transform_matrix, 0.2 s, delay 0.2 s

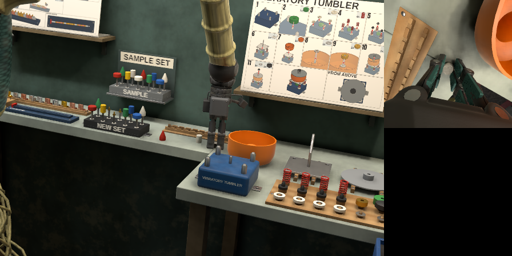R 762 -192 19, 0 0 -100, -53 -85 0, 22. Camera -31 -1448 520, 47 83 -30, 88 -47 8
matrix: 0.847 -0.532 -0.003 0.762 -0.532 -0.847 0.002 -0.192 -0.003 0.000 -1.000 0.019; gripper: 0.022

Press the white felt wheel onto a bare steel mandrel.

matrix: 0.847 -0.532 -0.004 0.762 -0.532 -0.847 0.003 -0.192 -0.005 -0.001 -1.000 0.023; gripper: 0.000
